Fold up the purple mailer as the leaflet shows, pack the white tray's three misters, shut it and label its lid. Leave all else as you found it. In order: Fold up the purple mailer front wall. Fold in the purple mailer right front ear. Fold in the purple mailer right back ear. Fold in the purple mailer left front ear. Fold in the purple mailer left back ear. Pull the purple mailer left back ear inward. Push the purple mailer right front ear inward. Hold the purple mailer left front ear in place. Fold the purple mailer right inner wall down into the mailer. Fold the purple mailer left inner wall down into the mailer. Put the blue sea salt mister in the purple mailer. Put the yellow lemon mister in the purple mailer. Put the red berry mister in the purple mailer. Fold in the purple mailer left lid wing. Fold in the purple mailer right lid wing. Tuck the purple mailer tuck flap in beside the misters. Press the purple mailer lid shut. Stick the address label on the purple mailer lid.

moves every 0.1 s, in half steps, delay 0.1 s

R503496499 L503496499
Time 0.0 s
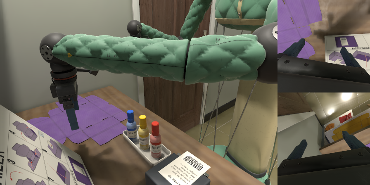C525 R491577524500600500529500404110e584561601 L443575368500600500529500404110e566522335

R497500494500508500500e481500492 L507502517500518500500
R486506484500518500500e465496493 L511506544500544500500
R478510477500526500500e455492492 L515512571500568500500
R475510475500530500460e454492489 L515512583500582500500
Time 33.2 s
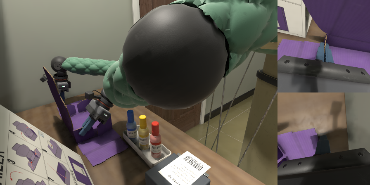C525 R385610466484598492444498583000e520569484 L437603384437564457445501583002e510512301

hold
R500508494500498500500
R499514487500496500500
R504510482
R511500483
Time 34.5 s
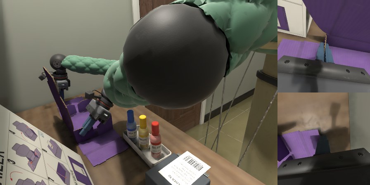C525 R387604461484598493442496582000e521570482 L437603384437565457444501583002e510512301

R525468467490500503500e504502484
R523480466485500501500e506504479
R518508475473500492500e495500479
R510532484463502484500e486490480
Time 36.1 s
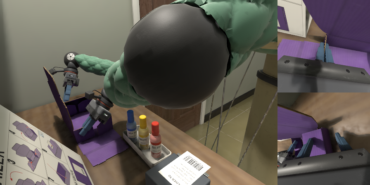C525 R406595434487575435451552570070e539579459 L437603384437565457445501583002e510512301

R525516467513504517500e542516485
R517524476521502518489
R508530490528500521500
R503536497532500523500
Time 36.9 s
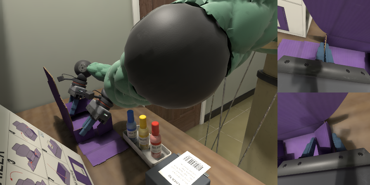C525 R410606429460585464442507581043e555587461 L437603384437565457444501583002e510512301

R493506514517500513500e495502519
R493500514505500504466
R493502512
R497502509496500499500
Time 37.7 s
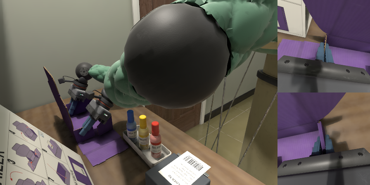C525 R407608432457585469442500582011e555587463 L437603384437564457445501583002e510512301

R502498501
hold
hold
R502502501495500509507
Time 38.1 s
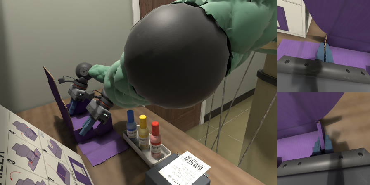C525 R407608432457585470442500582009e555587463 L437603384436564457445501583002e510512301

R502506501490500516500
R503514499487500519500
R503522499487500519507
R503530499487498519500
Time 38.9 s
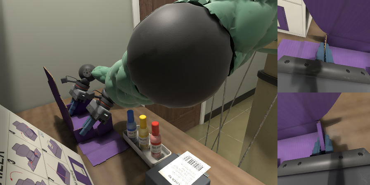C525 R407608432451581467443499582010e557588463 L437603384436565458445500583002e510513301

hold
hold
hold
R504532500486498514510 L499504497495498502520
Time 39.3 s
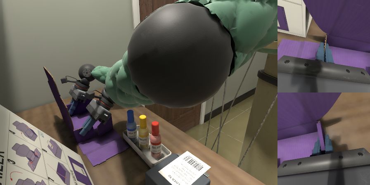C525 R407608432451581467443499582010e557588463 L437603384436565458445500583002e510513301

R504520501490498509503 L499500497
R504508501494498504500 L503492499496498500500
R503502499495498507500 L524462509503498491500
R501500498497498509500 L549430512513498477478
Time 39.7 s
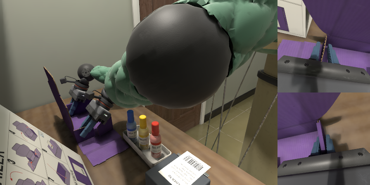C525 R407608432454583468443500582012e556588463 L437603384437564457445501583022e510513301

R503500497 L565424475520498469500
L569446429524496464500
L564482391525496462500
L556516382525496462500e581480389
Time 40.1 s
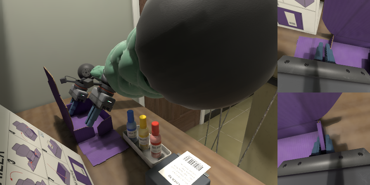C525 R407608432453582468442498582013e557588463 L450590376454583467444502582000e520504280

L551556395525496460500e577496411
R502506501499500504487 L550580422525498462500e561514444
R501506503 L544588450523498468500
L534572466517498476500
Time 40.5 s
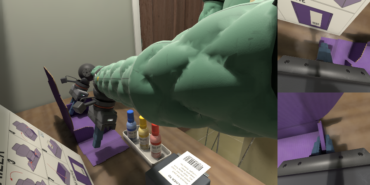C525 R408608432452582468442498582013e557588463 L459600358476595480443503582000e532504267

L520544480509498486500
hold
hold
hold
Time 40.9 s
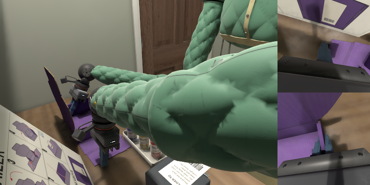C525 R408608432453582468442498581009e557588463 L464610353487598488442502582000e537507264

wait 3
L501498503
L500500504
hold
L501498503
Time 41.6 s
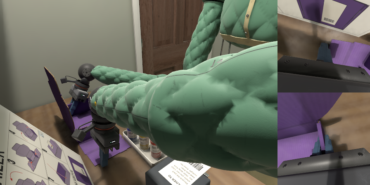C525 R408608432453582468442498581009e557588463 L464611353487598488442502582000e537508264

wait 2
L506464519505500493500
L511434540511500487500
L511428568517498483500
L509450591517498483500
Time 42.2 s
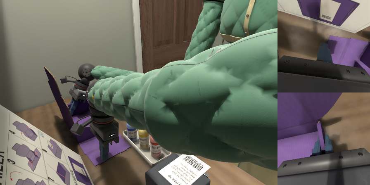C525 R408608432453582468442498581009e557588463 L465602358493600493442501582000e535505264

L497476607510500489500e446514561
L483500609504500495500e437522577
L471516609e435528589
L465524594
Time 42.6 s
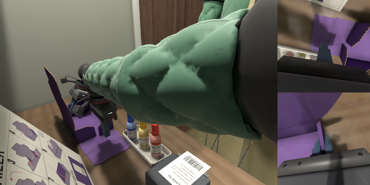C525 R408608432453582468442498581009e557588463 L463599379500600500442500581000e524509278

L465518583500500500500
L470512570
L472502560
L477498551
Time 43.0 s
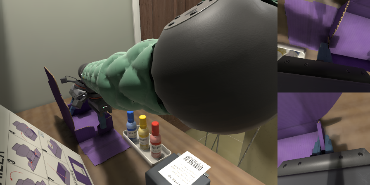C525 R408608432453582468442498581009e557588463 L456603396501600500442501581000e515513292

L483496541
L492498521
L509498486
L524496451
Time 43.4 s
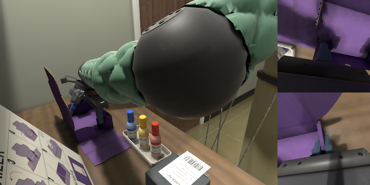C525 R408608432453582468442498581009e557588463 L453603402500600500442500581000e514514296

L538488425e535484434
L545478412e542476422
L546472404
L542476403
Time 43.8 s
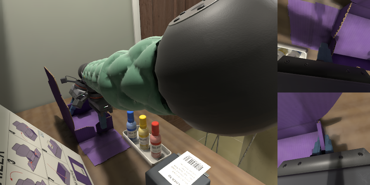C525 R408608432453582468442498581009e557588463 L460600386500600500442500581000e523509279

L529486398497500503500
L515500397493500506500
L504520403488500510500
L501540417485500512500e527498474
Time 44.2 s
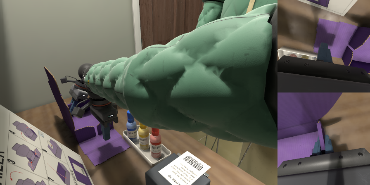C525 R408608432453582468442498581009e557588463 L465599364496600497442500581000e534505265

L501554445487500512500e514510492
L500554472490500511500
L502536490493500508500
L501512498
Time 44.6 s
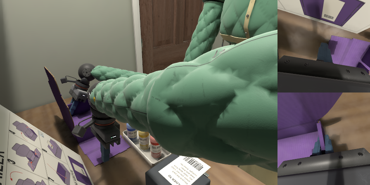C525 R408608432453582468442498581009e557588463 L465610354488599489442502581000e537507264

hold
hold
L499506504498502499500
L493512506
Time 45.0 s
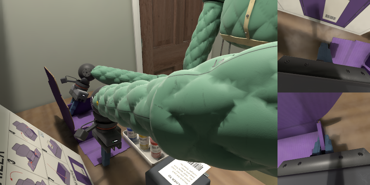C525 R408608432453582468442498581009e557588463 L465611353487598488442503581000e537508264

L490510516
L491500520
L492498516
L497494509
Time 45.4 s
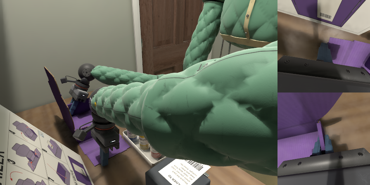C525 R407608432453582468442498581009e557588463 L463613355488598487442504581000e535509267

L497482508
L497470509
L493456514
L490450522
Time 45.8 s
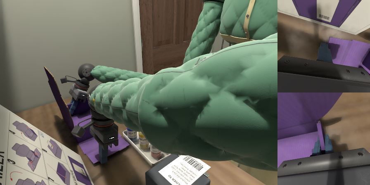C525 R407608433452582468442498581009e557588463 L462608356488598487442504581000e534507266

L485450529502500505500
L481454534502500507500
L478464537503502510500
L478476537506502513500
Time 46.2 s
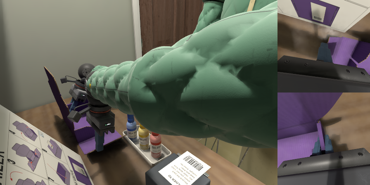C525 R407608433452582468442498581009e557588463 L459599361484598487442502582000e531504268

L487506525515500523500
L494530515525498531500
L493534514532498535500
L487516523532498533500
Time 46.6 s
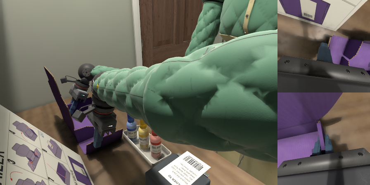C525 R407608433452582468442498581009e557588463 L456603365466594501443479580000e538510264

L486488527521498529500e524522492
L483462528509496522510e504506501
L479448535501496520500
L477452539500496517534
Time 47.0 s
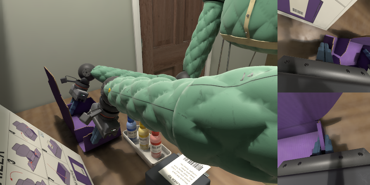C525 R407608432453582468442498581009e557587464 L452597370450586508446462576009e541512263

L472466547504494518500
L465482553508494520530
L463502559509494522500
L463516559507494522515
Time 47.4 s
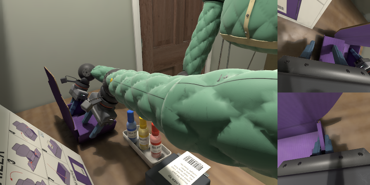C525 R407608432453582468442498581009e557588464 L446593379440580509449453572060e539516267

L467518554497494514500
L470514547487494506484
L479516535479496494500
L487522525475498487489
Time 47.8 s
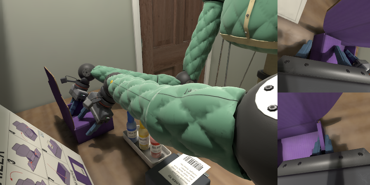C525 R407608432453582468442498581009e557587464 L440597389434575503449452571070e534524277

L495528513471500481500
L500532504466500477500
L503528497463500474495
L507524492462500471484e447480562
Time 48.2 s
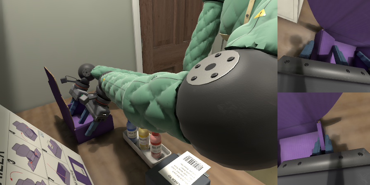C525 R407608432453582468442498581009e557588463 L438604390447583483443480580059e521522292

L510518489465500474500e454482555
L511514487470500478490
L510506489483500487500
L510500489493500495466
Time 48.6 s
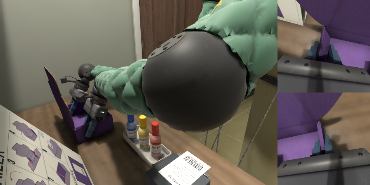C525 R408608432453582468442498581009e557588463 L440607388459585467443505582035e515519299

L510500489500498500500
L507500492501498503500
L504502495503498503500
L503500497503500503500
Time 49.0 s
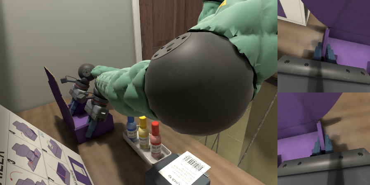C525 R408608432453582468442498581009e557588463 L441607387457585469442501582011e516520297

hold
hold
hold
R504506501494502504507 L502502501493500506497
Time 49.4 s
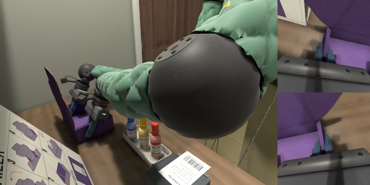C525 R408608432453582468442498581009e557588463 L441607387457585469442500582009e517520296

R506508500491502507500e508504507 L502506501488500515500
R506514500490500509500e514506507 L502514501487500517500
R506520500490500511500 L502524501487500517500
R507524498490500511507 L503532499488500515500
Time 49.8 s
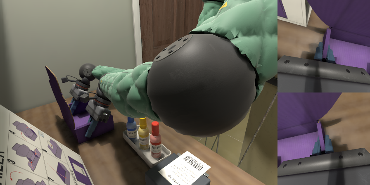C525 R408607432451581466442499582010e558588464 L441607387452581466442500581009e516520298

R505526498 L503536499488500515507
L501534498
R503524497 L501532498487500517507
hold
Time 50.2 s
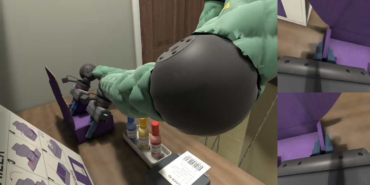C525 R408607432451581467442499582010e558588464 L441608387453581466442500581010e516521298

hold
hold
hold
hold
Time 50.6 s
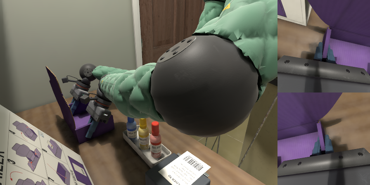C525 R408607432451581467442499582009e558588464 L441608387453582466442500581010e516521298

R503512497493500506490 L501512498492500510490
R505500498498500499521 L501496498497500503520
R505494498 L503490499496500505500
R508486501 L506480502
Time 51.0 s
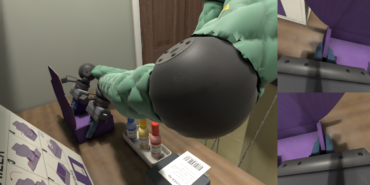C525 R408608433454583468442500582024e557588464 L441608387455583468442501582011e517521298

R527458514 L524456515
R543430527e517504517 L541430528
R551416534 L549416535
R548426532 L546426532
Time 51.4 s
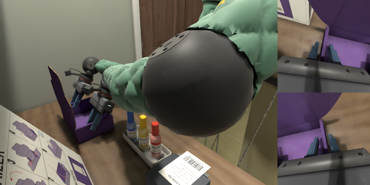C525 R415596437452581466442500582030e563590466 L448596391452581466442500582030e516518296

R528452523 L528452521
hold
L499500502
hold
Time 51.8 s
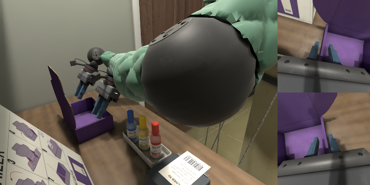C525 R419590439452581466442500582030e564590467 L451590394452581466442500582030e515516296

hold
hold
R506496502 L506496500
R505496504 L507498498
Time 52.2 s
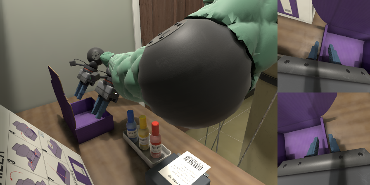C525 R419590439452581466442500582030e564590467 L451590394452581466442500582030e515516296

hold
R502498501
hold
hold
R503498503 L501498503
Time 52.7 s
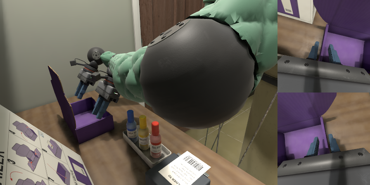C525 R419590440452581466442500582030e564590467 L452590394452581466442500582030e515516296

R501498509 L499498508500502500500 B499501502
R498498516 L494498515e488494515 B498503504
R495498524500502500500 L490496522500502500500e485496522 B496504506
R492498533500504500500 L487496529500504500500 B495505508
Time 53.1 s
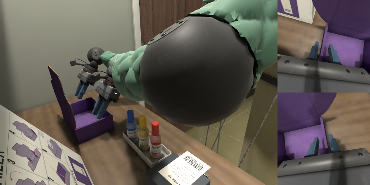C525 R419590440452581466442500581030e564590467 L451590394452581466442501582030e515515297

R489496541500504500500e479496522 L486498537500504500500 B493506510
R487496551500506500500e477496526 L479498543500506500500 B492508512
R486496557500506500500e477494525 L476498549500506500500 B491509514
R484496560502506501500e477494525 L474496554502506501500 B490509516
